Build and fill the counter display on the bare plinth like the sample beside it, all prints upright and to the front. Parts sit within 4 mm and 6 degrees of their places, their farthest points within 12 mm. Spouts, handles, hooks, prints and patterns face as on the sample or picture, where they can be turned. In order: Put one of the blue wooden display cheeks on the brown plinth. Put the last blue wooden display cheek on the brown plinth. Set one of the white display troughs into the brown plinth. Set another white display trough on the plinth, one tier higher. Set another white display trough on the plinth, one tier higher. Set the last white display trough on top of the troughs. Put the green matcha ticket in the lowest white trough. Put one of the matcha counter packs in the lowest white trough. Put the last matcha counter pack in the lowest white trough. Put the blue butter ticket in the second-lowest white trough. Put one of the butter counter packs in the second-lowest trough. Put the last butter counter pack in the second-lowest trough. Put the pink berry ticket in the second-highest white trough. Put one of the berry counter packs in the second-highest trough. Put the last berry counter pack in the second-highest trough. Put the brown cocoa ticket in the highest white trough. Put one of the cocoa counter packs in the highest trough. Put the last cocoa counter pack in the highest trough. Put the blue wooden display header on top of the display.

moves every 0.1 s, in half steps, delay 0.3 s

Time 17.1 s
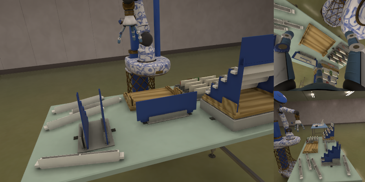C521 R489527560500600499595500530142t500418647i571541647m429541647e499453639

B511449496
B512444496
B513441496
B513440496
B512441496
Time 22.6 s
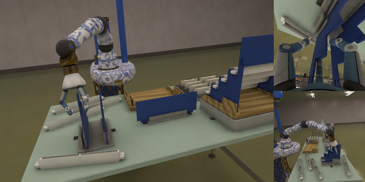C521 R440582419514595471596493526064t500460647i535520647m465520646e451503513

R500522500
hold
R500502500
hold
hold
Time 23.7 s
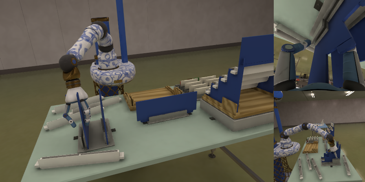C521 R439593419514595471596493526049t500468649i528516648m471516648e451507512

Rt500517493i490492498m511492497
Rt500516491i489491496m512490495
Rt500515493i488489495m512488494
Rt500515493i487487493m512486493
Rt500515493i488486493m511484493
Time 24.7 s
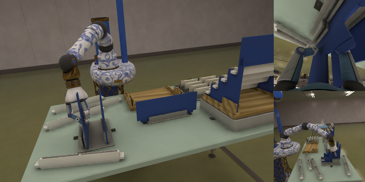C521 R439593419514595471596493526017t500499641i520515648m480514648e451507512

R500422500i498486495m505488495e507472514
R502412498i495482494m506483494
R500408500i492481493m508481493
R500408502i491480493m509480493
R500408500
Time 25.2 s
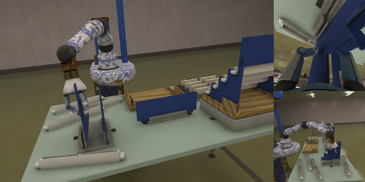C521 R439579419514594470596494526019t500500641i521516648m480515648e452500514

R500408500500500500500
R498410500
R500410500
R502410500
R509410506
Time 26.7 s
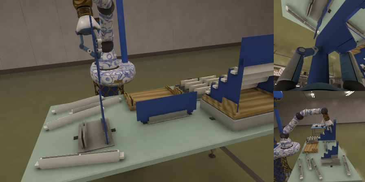C521 R463527439514595471596494526018t500499641i520515648m480513648e465472540

R583524569504500501500
R583524569
R583524569
R583522569
R581522569504500501500e522492541
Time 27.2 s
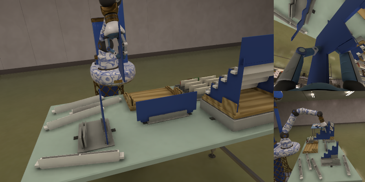C521 R486534458514595473596494525018t500499641i520515648m480513648e473464557

R581524569e523496538
R584524567e519498535
R581522569502500498500e520500533
R581524569
R581524569504498501500
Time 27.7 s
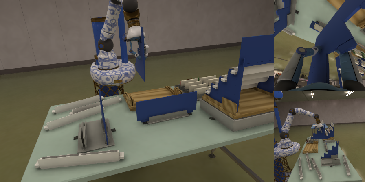C521 R509541477513596474597494525018t500499641i520515648m480513648e477461569

R582524567
R582524567
R583524569502500498500
R583522569e536516530
R580526566e543520530
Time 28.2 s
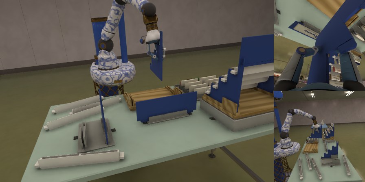C521 R532548496513596476596493526018t500499641i520515648m480513648e484462578

R576536563502500500500e542524523
R566548555e541528517
R547564539502500498500e539530510
R528572524
R512560511
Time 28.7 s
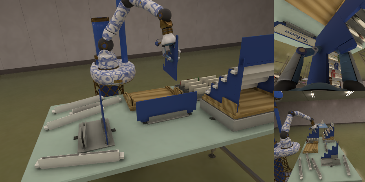C521 R554557514513596477597493525018t500499641i520515648m480513648e495469585

R502542502
R498522500
hold
hold
hold
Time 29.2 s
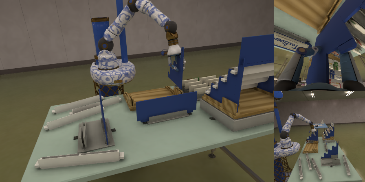C521 R560573519513597478597493525018t500499641i520515648m480513648e501474584

hold
R499502506502496500500
R497506512502492500500
R497510512
R498512510502496500500
R501514504
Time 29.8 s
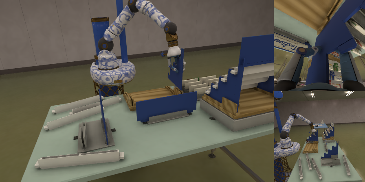C521 R560573520514597479596492527018t500499641i520515648m480513648e501473584

R500514500
R498518500
R498526500500500500500
R500532500
R500536500
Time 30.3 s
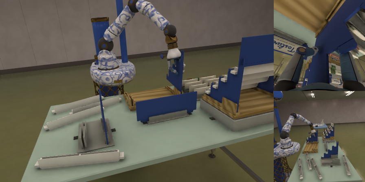C521 R559577521514597480595492530018t500499641i520515648m480513648e502474584

R500538500
R498534500
R498524502
hold
hold
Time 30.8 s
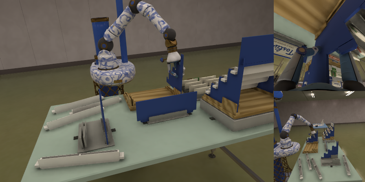C521 R559583521515597479595492530017t500499641i520515648m480513648e504476582

R500512500
hold
R498516498500500502500
R498520498498500502500
R500522498
R501524496498500502500
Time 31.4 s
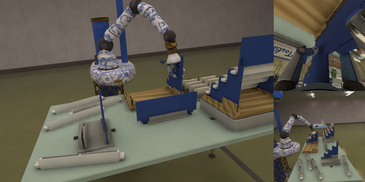C521 R559584521515597479595492530017t500499641i520515648m480513648e504477582

R499522494496500499500
R500520492494500499500
R500520490494502499500
R502520490494502499500
R502516490i497494498m502496498
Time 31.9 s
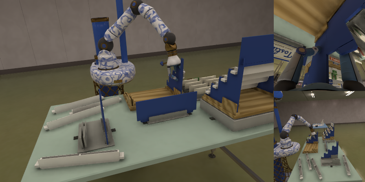C521 R560587521516596477595492530017t500499641i520515648m480513648e505478582

Ri496490497m504493497
Ri493486495m505490495
Ri492481494m506486495
Rm507483494
Ri491481493m509481492
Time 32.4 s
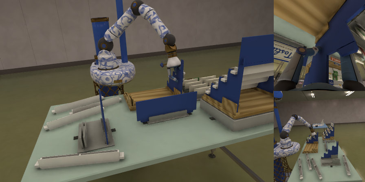C521 R560589520515596476595492529018t500500640i521516648m480515648e506479582

hold
R500510500492500500500
R499510504488500499500
R499512506486500497500
R496516507486500497500
R496518507488500499500
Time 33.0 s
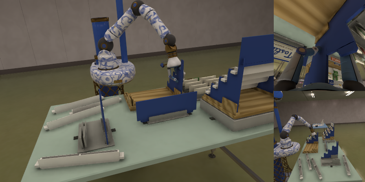C521 R560589520516595473595493529017t500500641i520516647m480514647e507479583

R498518508490500500500
R499520506490500500500
R499522506
R497522505494500501500i498493499m502495499
Ri497489499m504492499
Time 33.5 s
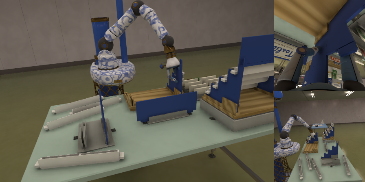C521 R559590522517593467595493530017t500500641i520515647m480514647e507479588

R500522502i495484498m505489498
Ri495482497m507484496
Ri494482496m508481494
Ri492481494m509480493
hold
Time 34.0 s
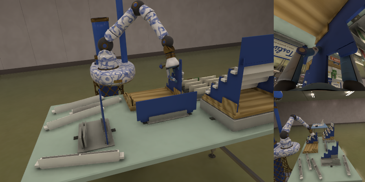C521 R559590523517593467595493530017t500500641i520516648m480515648e507479589

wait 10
R500518498t500507496i499498499m501498499
R500512498496500499500t500501500i499500500m501500500e509510514
R500506498t500499500i501500500m499500500e506506511
R500500500496500499500t500498500i501499500m498499500
R500494500498500500500t500498500i502500500m497500500
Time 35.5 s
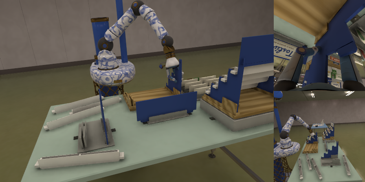C521 R559590523517593467595493530018t500499641i520516648m480515648e507479589

R500490500t500497500i503500500m497500500
Rt500482503i508501499m492502499
Rt500473504i511503499m490503499
R498500500t500473504i514505499m487505499
Rt500481502i510504499m491504499
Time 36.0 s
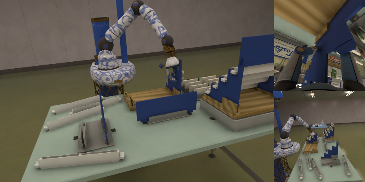C521 R559589523517593467595494530025t500495642i523517648m478516648e506478590

Rt500490501i504501499m496502499
R500498500
R500484500t500496501
R500466500t500497500i499499500
R500444500
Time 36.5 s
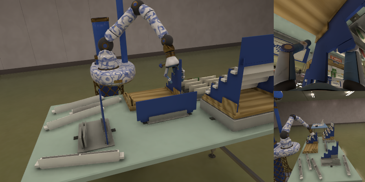C521 R559588523517593466595494530063t500463646i536521647m465520647e506478590

R500426500t500499500
R500418500
R500414498e466472513
R500412498e469474512
R498412498e467476509
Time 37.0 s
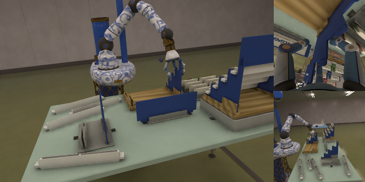C521 R559574523517593466595493530064t500460647i535520646m466520646e499471593

R493412492e467476503
R483416482e466478495
R468428467502500500500e464478486
R451442451e464478478
R436468437e469482471
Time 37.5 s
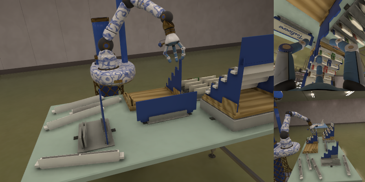C521 R557550521517593466595493530064t500460647i535520646m466520646e489464594

R427494431e476488468
R424510426502502500500
R424514424
R424518424
R424518426
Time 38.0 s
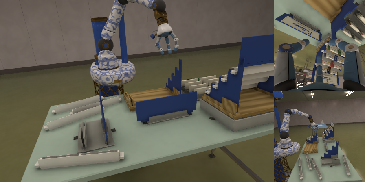C521 R542540506517593468595493530064t500460647i535520646m466520646e481460586

R424518426
R424518426502500502500e501510455
R424518426e504512452
R426520427e501514449
R424518426500502500500e498516444
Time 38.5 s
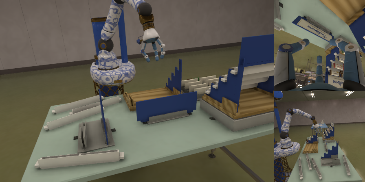C521 R520545485517593468595493530064t500460647i535520646m466520646e479461574

R424518426e494520441
R424518424e491522437
R424518426500500500500e489526436
R422518426
R424518426500502500500
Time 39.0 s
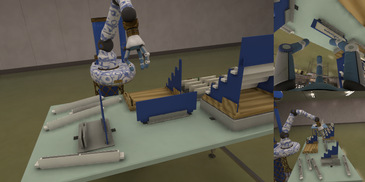C521 R500551464516594469596494529064t500460647i535520646m466520646e478466558

R424516426
R424518426
R424518426500500500500
R426518427e468554430
R431522432
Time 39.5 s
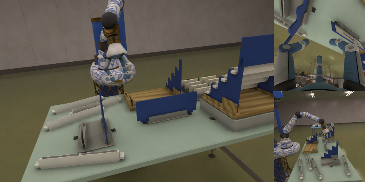C521 R478556444515594470596494528064t500460647i535520646m466520646e472476539

R441526442
R462528465
R485530484
R498518498
hold
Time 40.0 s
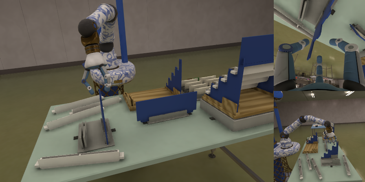C521 R460562426515595471596494528064t500460647i535520646m466520646e463489523

hold
hold
R500516500502500500500
R500532500503500503500
R500552498
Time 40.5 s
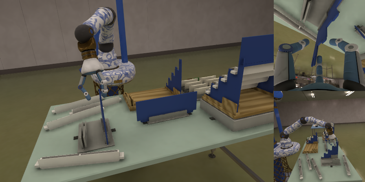C521 R459565425515594470596494528064t500460647i535520646m466520646e463490522

R500564500
R498570502
R498572500e505530485
R500564500e507528487
R500554502e503524488
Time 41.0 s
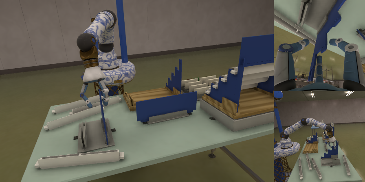C521 R459578425514595472596494528064t500460647i535520646m466520646e464496519

R498536502
R500522500
R502510500
hold
R500502500
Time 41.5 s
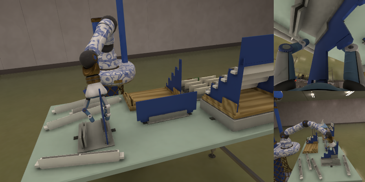C521 R459592425514595472596494528064t500460647i535520646m466520646e464501516

hold
Rt500511500i492495500m508495500
Rt500509504i491495502m508495502
Rt500519497i491495501m508495501
Rt500523493i490495500m509494500
Rt500525490i489494499m511493499
Rt500520491i489493498m511493498
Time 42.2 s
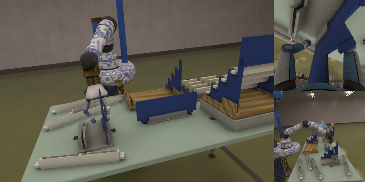C521 R459593425514595472596494528049t500468649i529516648m471517647e464501516

Rt500517492i489491497m511492497
Rt500516492i488489496m512491496
Rt500515494i488488494m513489495
Ri488486493m513487493
Rt500515493i490484493m512485493
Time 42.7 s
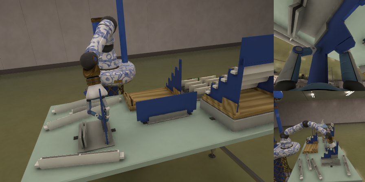C521 R459593425514595472596494529019t500497638i520513648m479514648e464501516

hold
hold
R502490498i498495497m502495497
R502472498i498492496m503492496
R500448500i498490496m503489496
R503430505i497485495m505484494
